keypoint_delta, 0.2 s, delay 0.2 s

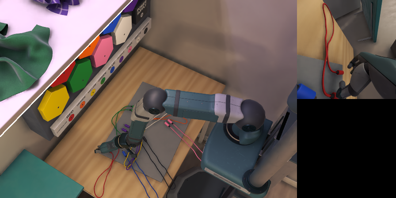R -202 1466 672, -26 86 43, -92 -9 -37, 29, tips 16 16 110, 16 76 108, 6 44 74. Base. Camera 1493, 1 83 55, 100 -1 0

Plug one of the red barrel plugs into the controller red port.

R498505495497498499519505506t500507497i501492499m499500500 B500500500
